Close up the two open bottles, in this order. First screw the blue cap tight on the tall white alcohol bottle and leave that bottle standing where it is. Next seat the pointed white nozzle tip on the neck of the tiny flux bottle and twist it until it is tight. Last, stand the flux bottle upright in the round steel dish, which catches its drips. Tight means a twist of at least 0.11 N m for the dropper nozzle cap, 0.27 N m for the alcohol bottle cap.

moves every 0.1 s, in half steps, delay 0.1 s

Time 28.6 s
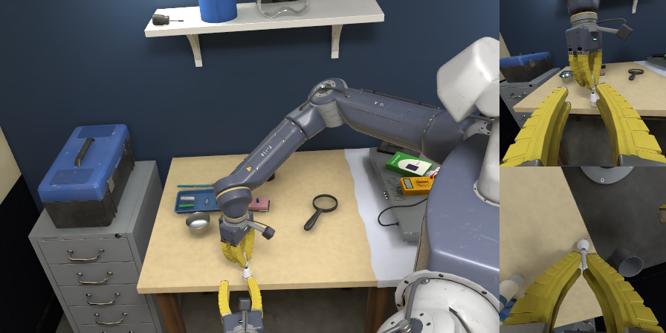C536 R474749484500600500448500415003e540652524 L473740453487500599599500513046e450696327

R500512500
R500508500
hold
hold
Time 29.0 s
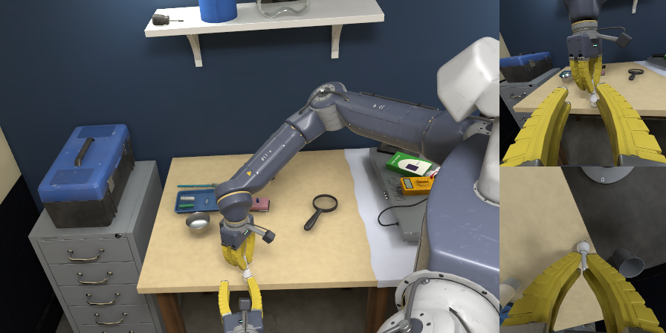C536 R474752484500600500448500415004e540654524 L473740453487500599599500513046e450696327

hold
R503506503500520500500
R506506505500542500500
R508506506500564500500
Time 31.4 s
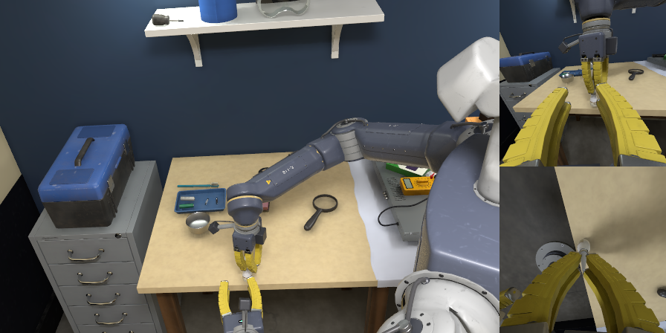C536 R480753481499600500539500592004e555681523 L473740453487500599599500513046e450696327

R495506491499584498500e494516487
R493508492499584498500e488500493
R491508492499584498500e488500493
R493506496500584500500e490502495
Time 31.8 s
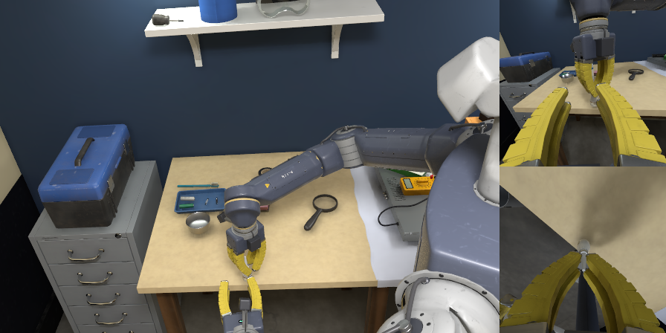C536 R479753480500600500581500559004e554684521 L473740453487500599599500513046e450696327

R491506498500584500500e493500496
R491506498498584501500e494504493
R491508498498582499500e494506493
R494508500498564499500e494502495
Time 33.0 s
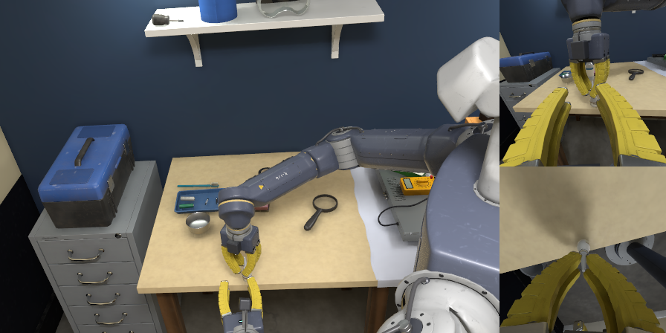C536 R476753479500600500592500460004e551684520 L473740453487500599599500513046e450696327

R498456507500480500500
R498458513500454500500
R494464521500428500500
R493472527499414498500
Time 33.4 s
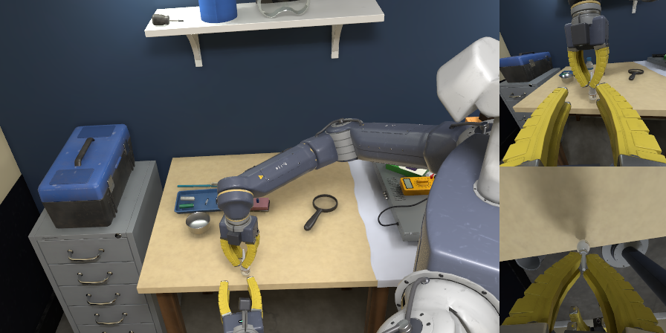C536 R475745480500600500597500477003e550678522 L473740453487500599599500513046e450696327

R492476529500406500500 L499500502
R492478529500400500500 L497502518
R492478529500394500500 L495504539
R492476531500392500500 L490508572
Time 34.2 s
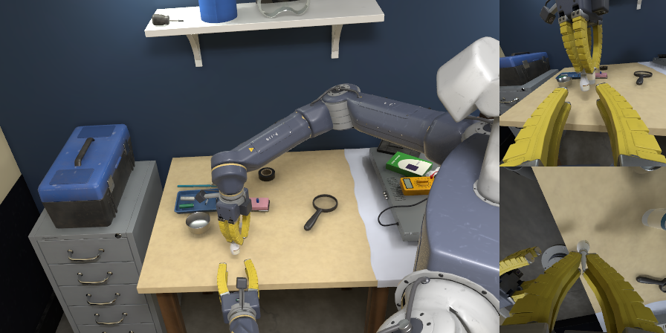C536 R472735493500600500534500594003e548656528 L471742473488499599599500512046e453699344

R492478529500396500500 L491504548
R493478527501402502500 L497502524
R495480524500414500500
R494484516500438500500
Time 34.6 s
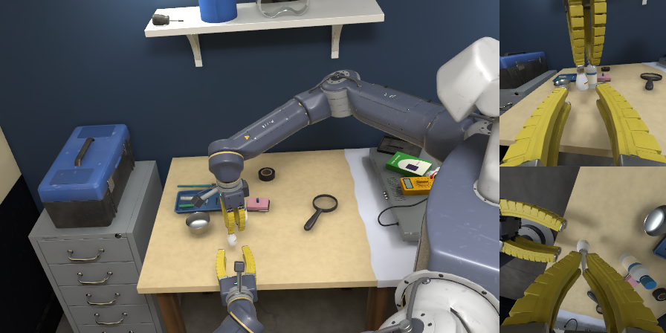C536 R471731498500600500470500595003e548647530 L469743484488499599599500512046e455699354

R495488510500460500500
R497494505500480500500
R501498502502492499500
hold
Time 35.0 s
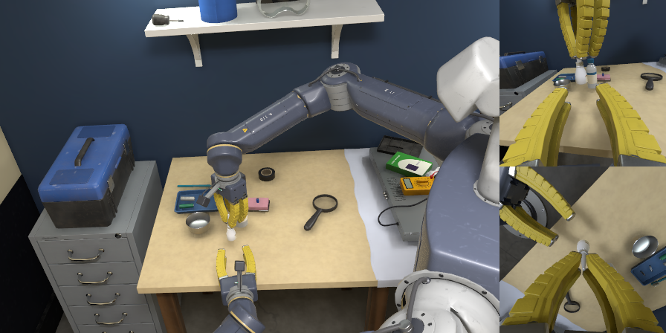C536 R470728502500600500434500575003e547643530 L469743484487500599599500513046e455699354

hold
hold
L498500513
L494500529
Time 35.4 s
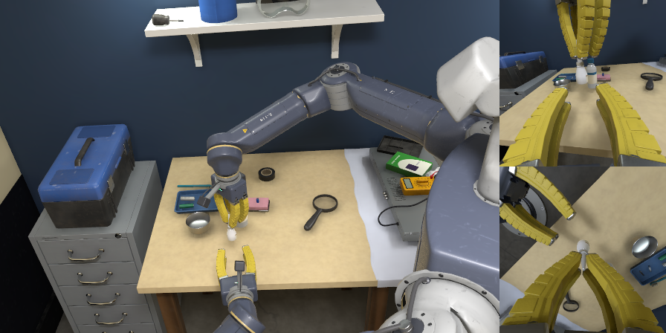C536 R470728502500600501433500574003e547643530 L469743484487500599599500513046e455699354

L493500548
L491500555
L492500552
L493500542
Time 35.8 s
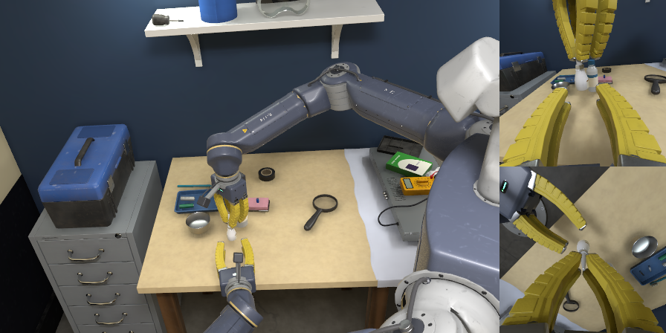C536 R470728501500600501433500575003e547643530 L468743493488500599599500512046e458699362

L496500528
L497500520
L498500509
L499500502
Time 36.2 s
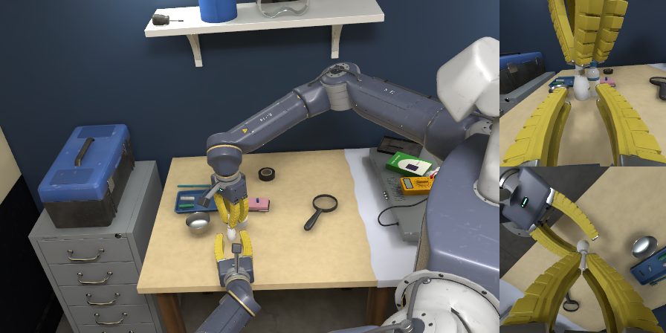C536 R470728502500600501433500575003e547643530 L467743500488500599599500512046e460699368

hold
L500500500500500500460
L500500500500500500460
L500500500500500500460
hold
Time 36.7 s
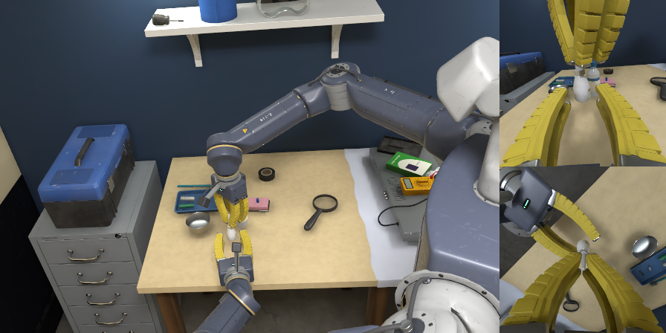C536 R470728502500600501433500575003e547643530 L467743500488500599599500512046e460699369

L500500500500500500460
hold
hold
R500500500
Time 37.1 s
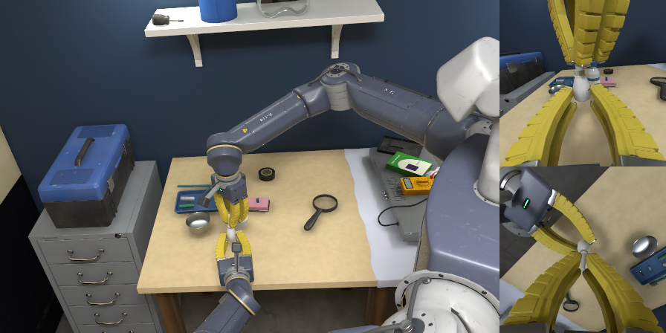C536 R470728502500600501433500575003e547643530 L467743500487500599599500513024e460699369

R500500500498498501500
hold
hold
hold
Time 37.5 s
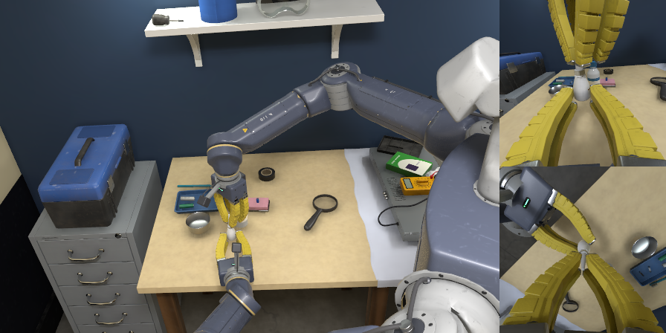C536 R470728502500600500433500574003e547643530 L467743500487500599599500513022e460699368

R500500500500500500520
hold
hold
hold
hold
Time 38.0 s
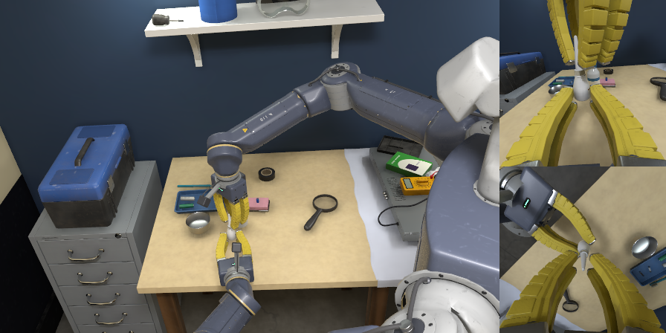C536 R470728502500600500433500574026e547643530 L467743500487500599599500513022e460699369

hold
R500502500
R500506500
R500510500
R502512501
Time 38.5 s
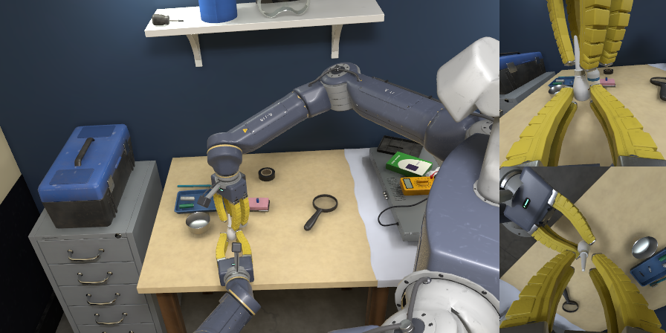C536 R470728502500600500433500574027e547644530 L467743500488500599599500512022e460699369

R502512501
R502512501
hold
R500502500
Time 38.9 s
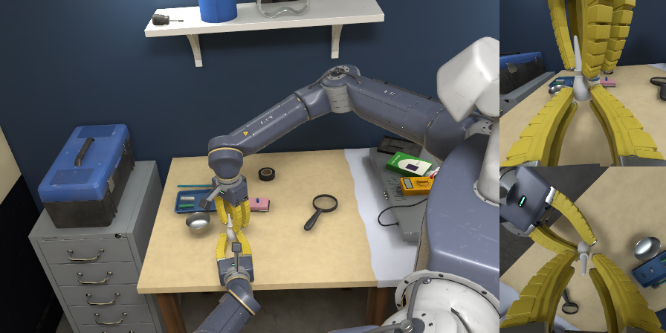C536 R470731502500600500433500574027e548645530 L467743500487500599599500513022e460699369

R500500500
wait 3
R499502502500500500473
hold
hold
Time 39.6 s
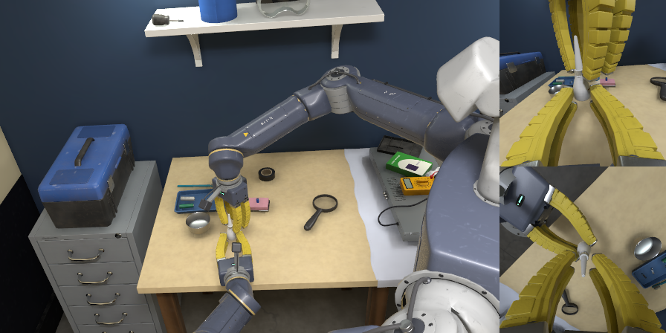C536 R470732502500600500433500574027e548645530 L467743500487500599599500513022e460699369

hold
hold
hold
hold
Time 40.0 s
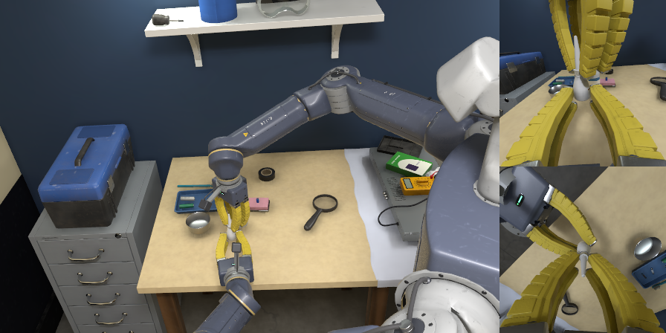C536 R470731502500600500433500574012e548646530 L467743500488500599599500512022e460699369

hold
R500502500500502500500
R502502499500510500500
R503502497500518500500
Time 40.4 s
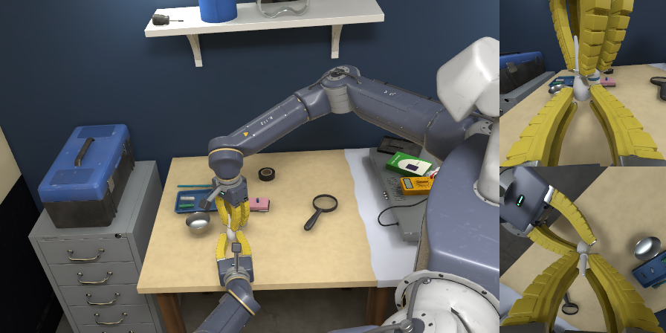C536 R470731502500600500434500575010e548645530 L467743500488500599599500512022e460699369

R503504497500526500500
R503504497500534500500
R503504497499538498500
R503502495499538498500
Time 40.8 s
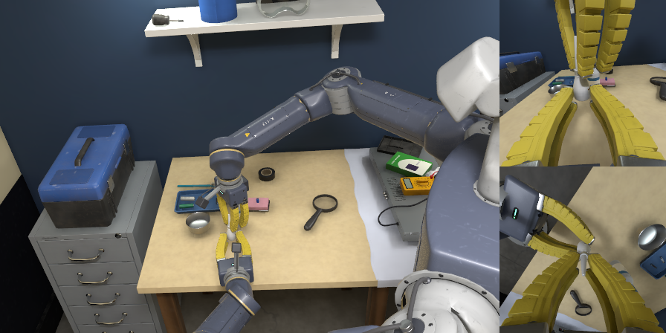C536 R471731502500600500450500587010e548646530 L467743500488500599599500512022e460699369

R503504495500536500500
R503504495500536500500
R501504496500538500500
R501502496500536500500
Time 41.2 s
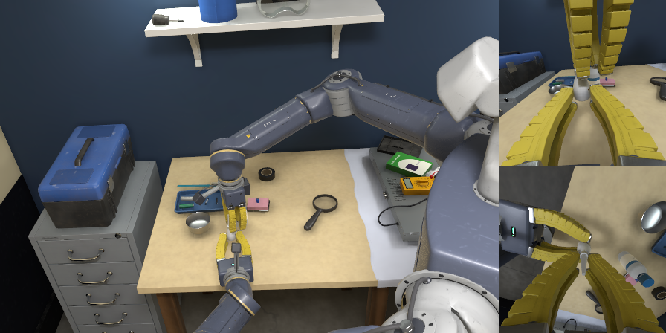C536 R471731501500600500471500596010e549648530 L467743500488500599599500512022e460699368

R501502496500528500500
R501504498499520498500
R499504498499512498500
hold
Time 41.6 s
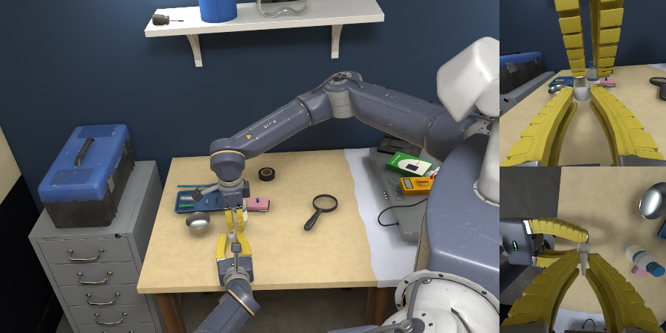C536 R471731500500600500492500600009e549649530 L467743500488500599599500512022e460699369

hold
R500500500500500500500
hold
hold
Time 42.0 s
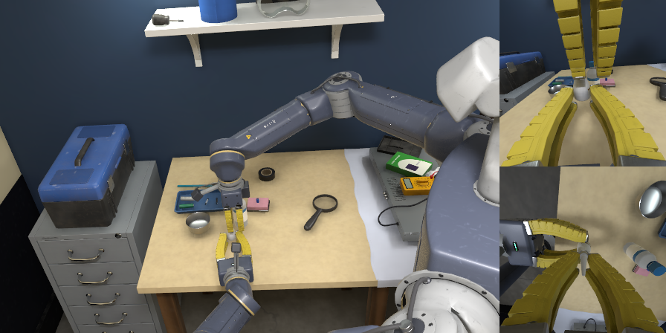C536 R471731500500600500492500600009e549649530 L467743500488500599599500512022e460699369

hold
R500502500500502500516
hold
hold
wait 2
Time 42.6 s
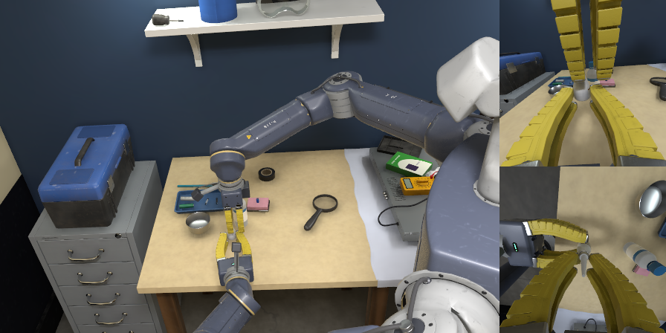C536 R471731500500600500493500600023e549650530 L467743500488500599599500512022e460699369

hold
R500500500500498500500
R500500500500488500500
R499502502500476500500
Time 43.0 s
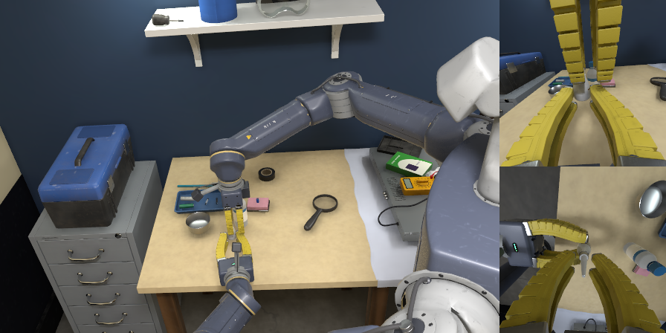C536 R471731500500600500491500600027e549650530 L467743500488500599599500512022e460699369

R499502502500478500500
R501500502500488500500
hold
R500500500
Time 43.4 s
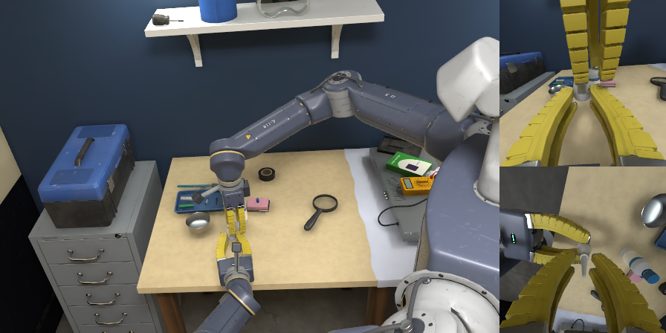C536 R471732500500600500479500598027e549649530 L467743500488500599599500512022e460699369

hold
hold
hold
R500500500500500500473
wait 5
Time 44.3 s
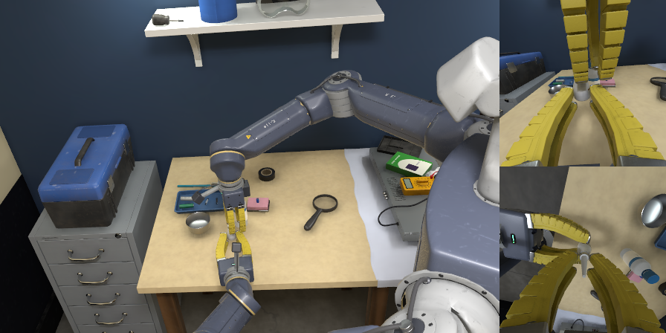C536 R471732500500600500479500598014e549649530 L467743500487500599599500512022e460699369

hold
hold
R500502500500502500500
R500502500500508500500
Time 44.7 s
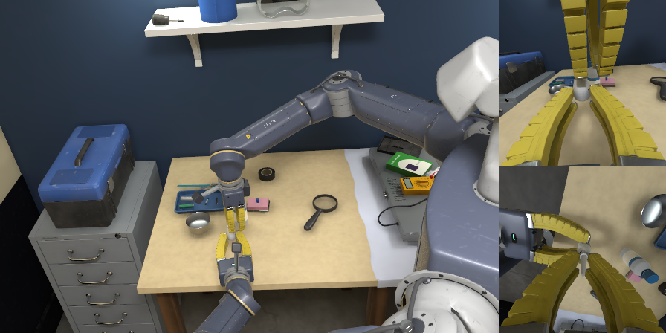C536 R471731500500600500479500598010e549649530 L467743500488500599599500512022e460699369

R499502498500516500500
R501502498499526498500
R501502496499532498500
R501504496500534500500
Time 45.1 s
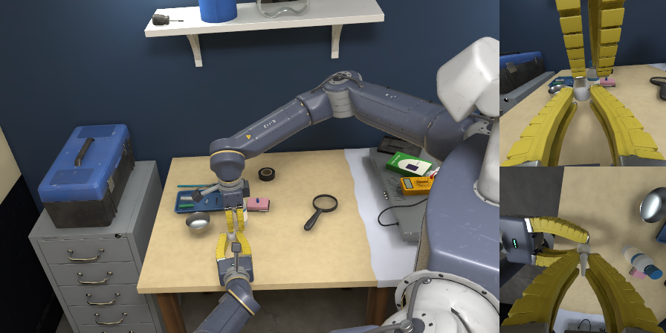C536 R471731500500600500489500599010e549649530 L467743500488500599599500512022e460699369

R501504496500534500500
R501502496500536500500
R499502496500534500500
R499502496500526500500
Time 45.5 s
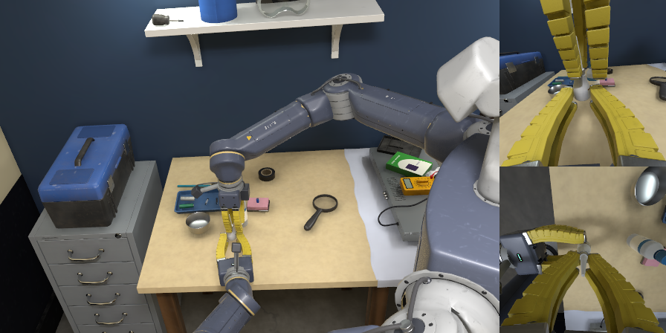C536 R471731499500600501513499599010e549651530 L467743500488500599599500512022e460699369

R499504498498518499500
R502504499498512499500
R502504499500506500500
hold
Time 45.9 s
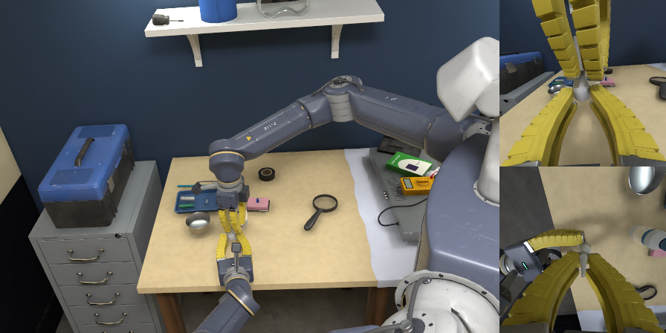C536 R471731499500600500526500596010e549652530 L467743500488500599599500512023e460699369

hold
R500502500499502498518
hold
hold
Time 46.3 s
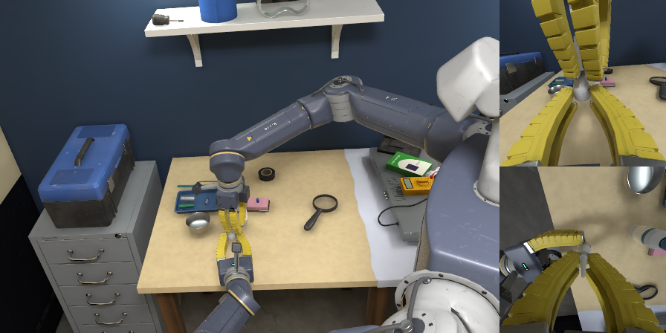C536 R471731499500600500527500596010e549652530 L467743500488500599599500512023e460699369

hold
hold
R500500500
hold
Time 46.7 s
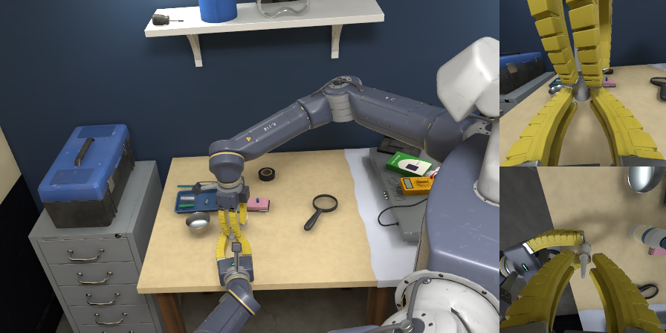C536 R471732499500600500527500596029e549652529 L467743500487500599599500513022e460699369

hold
R494498502502496508500
R487496504504494515500
R481494506505492526500
R474492505506488536500
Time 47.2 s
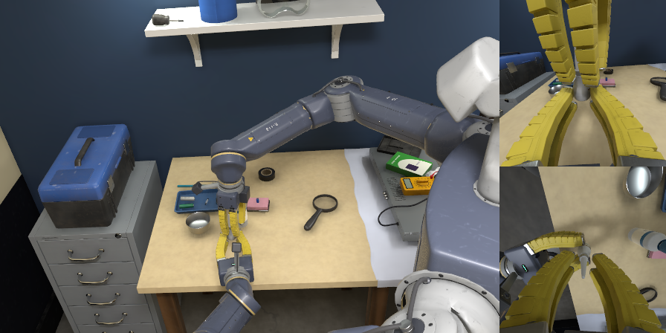C536 R470731499495600502525500597029e550653530 L467743500488500599599500512022e460699369

R474490505508486543500
R478492504507486546500
R484494503506488548500
R492496500506488548500
